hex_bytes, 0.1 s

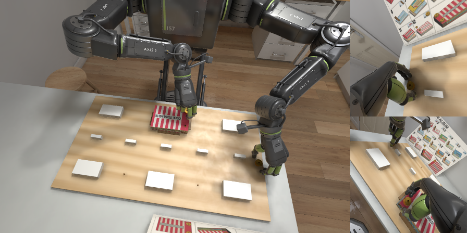R 61 579 405, 0 100 2, 24 2 -97, 36, tips 15 21 124, 23 71 125, 6 73 125, -10 42 59, -22 41 53. L 310 608 197, -1 100 0, -38 0 92, 40, tips 15 -19 124, 24 -74 125, 6 -74 125, -10 -40 66, -22 -39 60. Base. Camera 636, 1 84 54, 100 -2 0

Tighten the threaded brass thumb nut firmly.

8007F28038027F75B89DC800800800800800800800800800800800800800800800800800800800800800952800800800800800800800800800800800800800800800800800800
